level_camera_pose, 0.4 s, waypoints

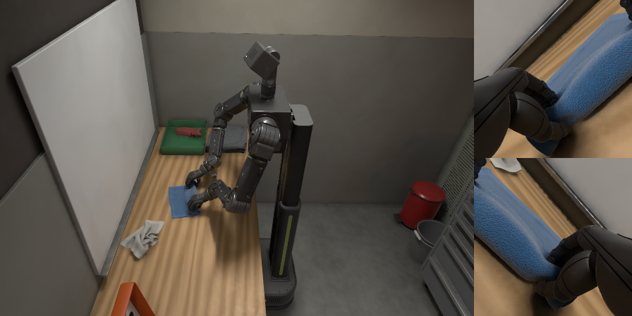R -234 1231 1392, -24 97 -8, -92 -26 -31, 22, tips 13 20 105, 17 56 105, 3 53 105, -11 51 102, -23 57 92. L -202 1232 1228, -26 97 -1, 96 26 7, 22, tips 13 -21 105, 18 -56 106, 4 -56 106, -11 -55 102, -23 -53 92. Base. Camera 1254, 1 59 81, 100 -2 0
R441808598476597492408474469022t500500500i500500500m500500500r500500500l500500500 L449808557474597499596526507022t500500500i500500500m500500500r500500500l500500500 B500500500

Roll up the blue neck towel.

R440808598476597493408475470001t499508499i500493500m500491500r500491500l500490500 L448808556475597499596525507003t499495500i499507500m500508500r500509500l500508500
